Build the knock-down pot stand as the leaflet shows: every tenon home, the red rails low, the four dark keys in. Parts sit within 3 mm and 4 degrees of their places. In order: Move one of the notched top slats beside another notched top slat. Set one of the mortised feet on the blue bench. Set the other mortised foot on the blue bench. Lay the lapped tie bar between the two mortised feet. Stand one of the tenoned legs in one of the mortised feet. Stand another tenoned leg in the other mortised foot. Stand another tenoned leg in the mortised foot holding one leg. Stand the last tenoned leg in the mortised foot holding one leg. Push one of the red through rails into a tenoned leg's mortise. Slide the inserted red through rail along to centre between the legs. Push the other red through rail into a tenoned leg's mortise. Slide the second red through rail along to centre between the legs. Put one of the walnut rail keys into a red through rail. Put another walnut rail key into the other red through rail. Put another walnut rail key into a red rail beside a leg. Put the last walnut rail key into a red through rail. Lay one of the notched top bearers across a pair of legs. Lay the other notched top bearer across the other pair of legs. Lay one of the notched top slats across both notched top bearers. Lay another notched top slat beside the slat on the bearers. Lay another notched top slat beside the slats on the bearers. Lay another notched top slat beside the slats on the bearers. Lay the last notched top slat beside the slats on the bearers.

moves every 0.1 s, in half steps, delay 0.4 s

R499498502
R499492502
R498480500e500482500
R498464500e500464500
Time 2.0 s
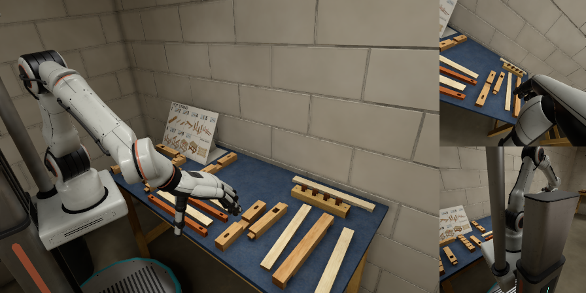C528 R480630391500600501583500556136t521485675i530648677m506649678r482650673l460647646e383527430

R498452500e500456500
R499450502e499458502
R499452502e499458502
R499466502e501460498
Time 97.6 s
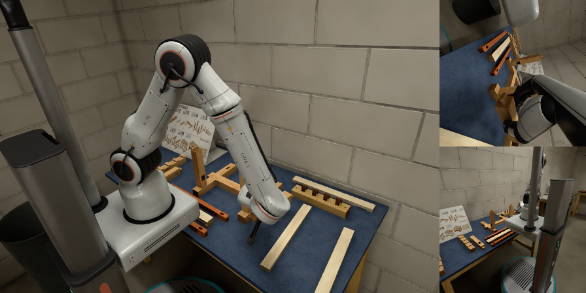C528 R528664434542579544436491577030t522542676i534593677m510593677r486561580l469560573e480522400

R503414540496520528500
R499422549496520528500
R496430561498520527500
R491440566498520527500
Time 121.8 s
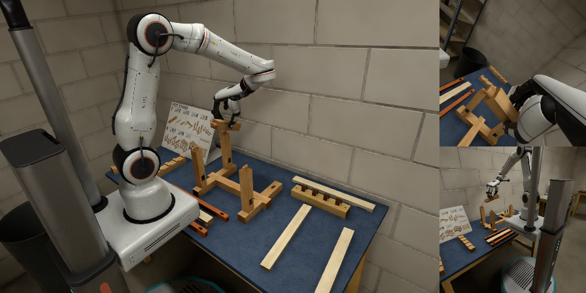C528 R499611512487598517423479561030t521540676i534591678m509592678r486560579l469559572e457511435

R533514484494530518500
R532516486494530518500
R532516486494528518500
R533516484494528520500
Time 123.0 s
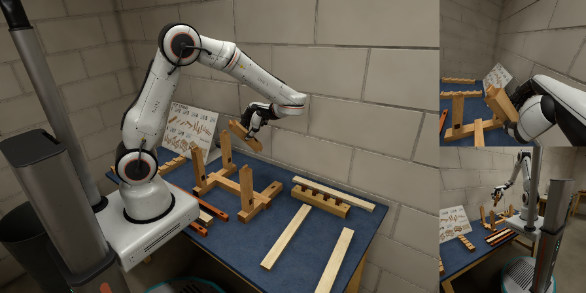C528 R520622504456587522490470595030t521540676i534591678m509591678r485561580l469559572e476519433

R533526484497526521500
R533526484497526521500
R533526484497526523500
R535528482497526523500
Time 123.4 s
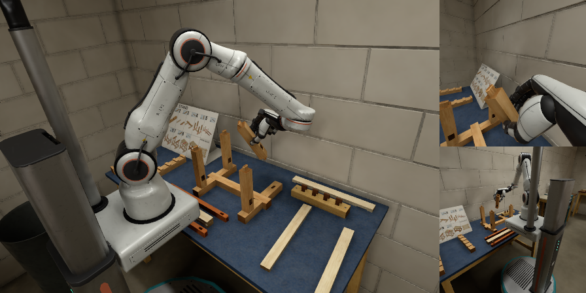C528 R527627501447579530515474595030t521540676i534591678m509591678r485561580l469559572e483523431

R535530484499526523500
R533530484499524523500
R531530484499524523500
R527530485499522521500
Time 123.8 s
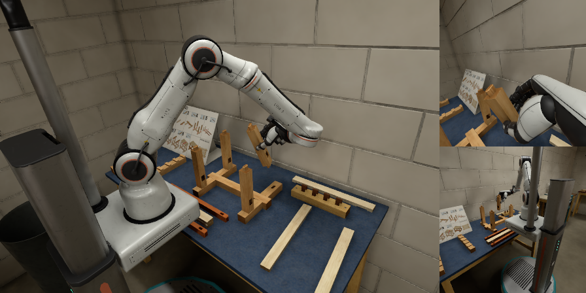C528 R535633498440570539537481591030t521540676i534591678m509591678r485561580l469559572e490528429

R524530488500520518500
R520530489499516515500
R514532490500512510500
R509534494500508508500
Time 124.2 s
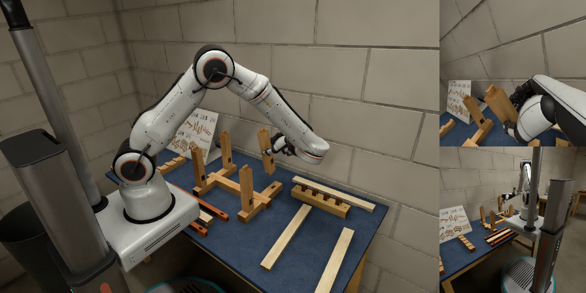C528 R543639495437559550556490582030t521540676i534591678m509591678r485561580l469559572e496534426

R503536497
R500528500
Rt503535487
R496500499
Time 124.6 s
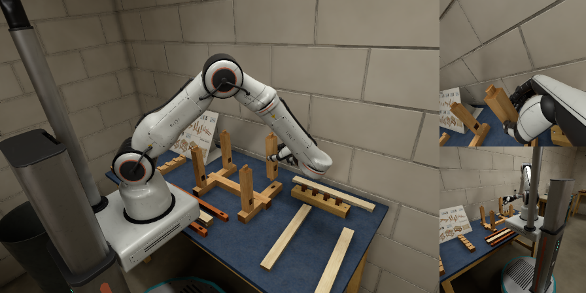C528 R548646494436550558567498575030t521540676i534591678m509591678r485561580l469559572e502540424

hold
hold
hold
hold
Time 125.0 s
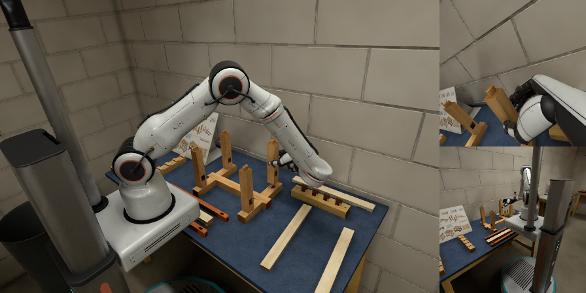C528 R548652494436549559568499574030t521540676i534591678m509591678r485561580l469559572e505544424

R498496500
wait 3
R498500499500502500500
R498504499
R500508500500502498500
R500508500500504498500
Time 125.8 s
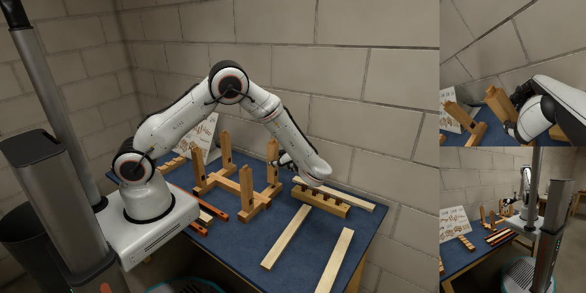C528 R548652494436550559568499574030t521541676i534592678m509592678r485561580l469559572e504544424

R498506499
R498504499
R498504499
R498508500
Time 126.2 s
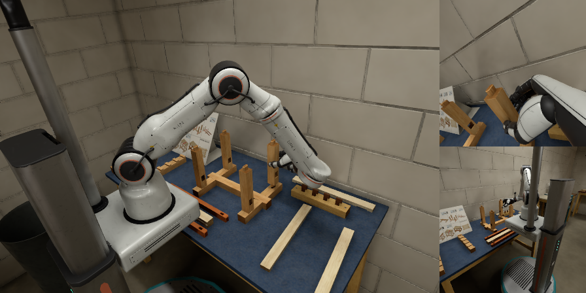C528 R549654494438550560569499573030t521541676i534592678m509592678r485561580l469559572e505545424

R498508500
R498508499
R498508499
R498510499
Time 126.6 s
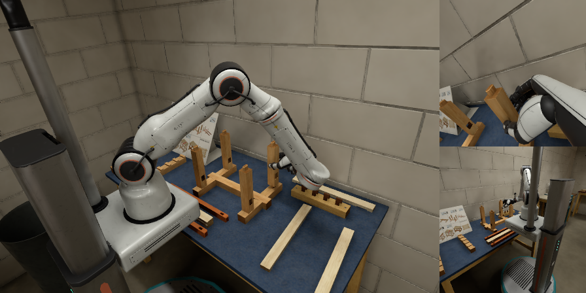C528 R549656494438550560569499572030t521541676i534592678m509592678r485561580l469559572e505545424

R498510500
R498508500
R498506499
R498504499
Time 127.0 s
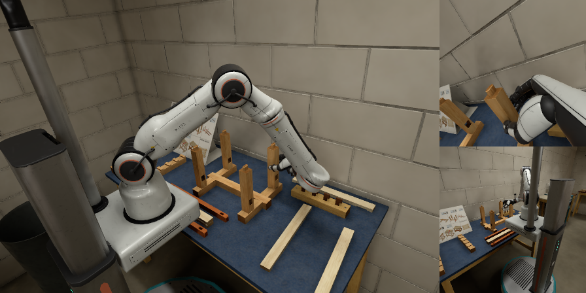C528 R549658494438550560569499572030t521541676i534592678m509592678r485561580l469559572e506547424

hold
hold
R498500499t502525492i498488496m499488495
Rt500507498i499496499m500496499
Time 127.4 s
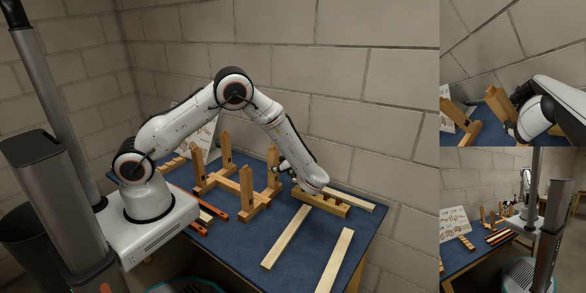C528 R549660494438550560569499572030t521541676i534592678m509592678r485561580l469559572e507548424

Rt500499500i500501500m500501500
Rt500499500i500501500m500501500
Rt500499500i500502500m500502500
Rt500499500i500502500m500502500
Rt500495500i500506500m500507500r500499502l500499502
R498496500t500493500i500507500m500507499r500500505l500498505
Rt500495500i500505500r500498505
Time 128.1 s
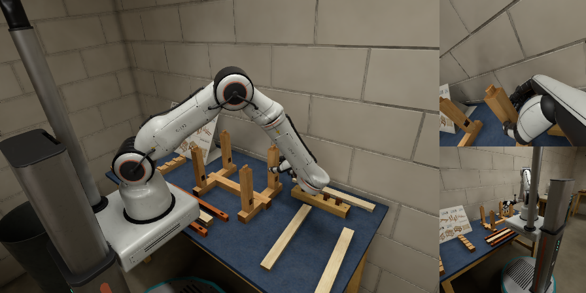C528 R549660494438550560569499572034t522538676i534594678m509594679r485561580l469559572e507549424

Rr500498509l501498507
R499496496l501500505
R512486483r500499507l500501504
R528470469r500500503l501500502
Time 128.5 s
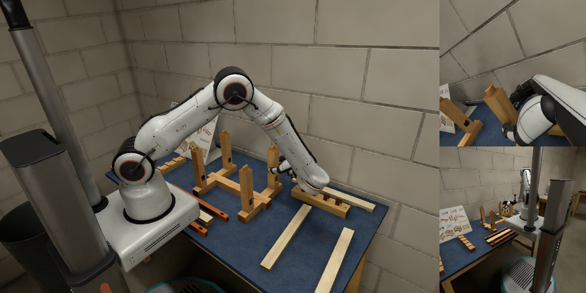C528 R549660494438550560569499572047t522533676i534600678m509601678r485560583l469558576e507549424

R531446458499504496500r500499502l501500502
R522428456496506493500
R507408461493506489500r500500501l500499501
R496398472493504487500l500499501
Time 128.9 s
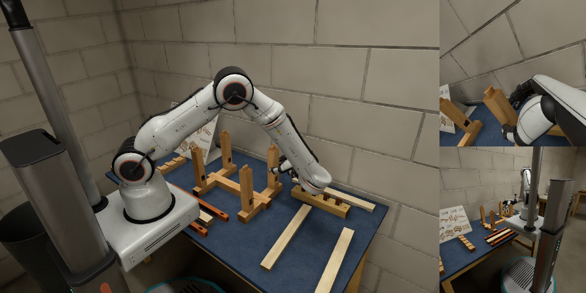C528 R551658491438550561570499572048t522532676i534601678m509601678r486558592l469557582e507548424

R492398481491502488500
R490402486491500488500l501499501
R491412488493500487500
R491426490493500489500
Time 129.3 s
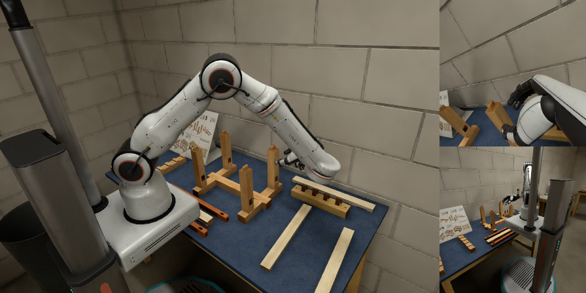C528 R556642483444556562573497569048t522532676i534601678m509602678r486557594l469556584e500538419

R494454493496500493500
hold
R498500500
hold
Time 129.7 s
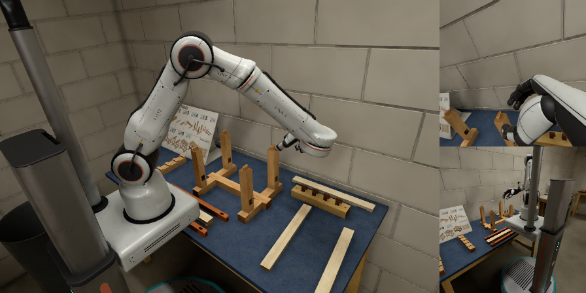C528 R554623479451565559573494568048t522532676i534601678m509602678r486557594l470555585e485524418

hold
B498506500
B496516500
B493527500
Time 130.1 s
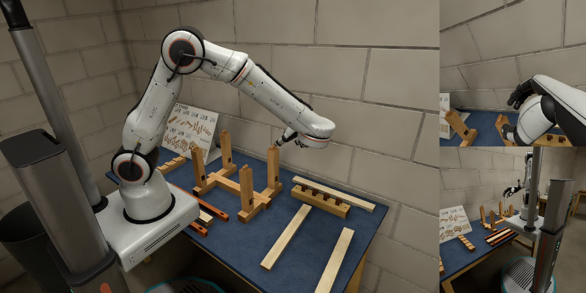C528 R554619479453566558573493568048t522532676i534601678m509602678r486557594l470555585e480520418

B490538500
B488547500
B486554500
B485559501
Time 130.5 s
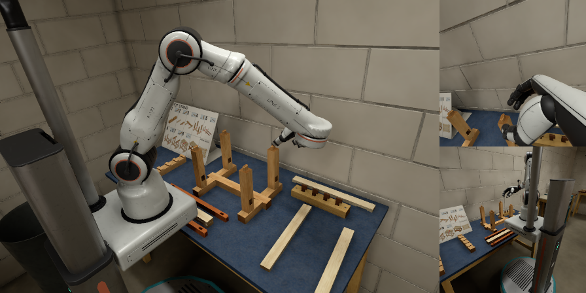C528 R551619481452566558573493568048t522532676i534601678m509602678r486557594l470555585e478520419

B484562501
B483564500
B483562500
B484561500
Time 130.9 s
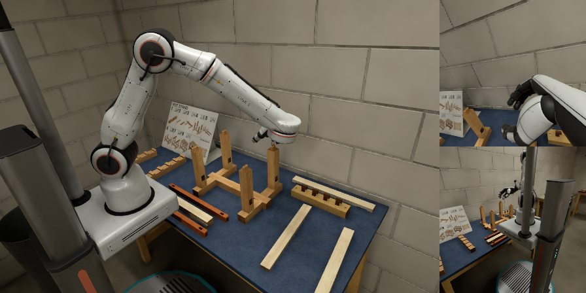C528 R531619492452566558573493568048t522532676i534601678m509602678r486557594l470555585e460520429

B486556501
B488548501
B489540500
B492530500
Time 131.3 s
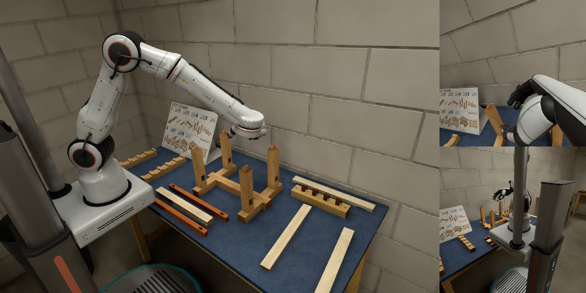C528 R506619505452566558573493568048t522532676i534601678m509602678r486557594l470555585e436520442

B495519500
hold
hold
hold
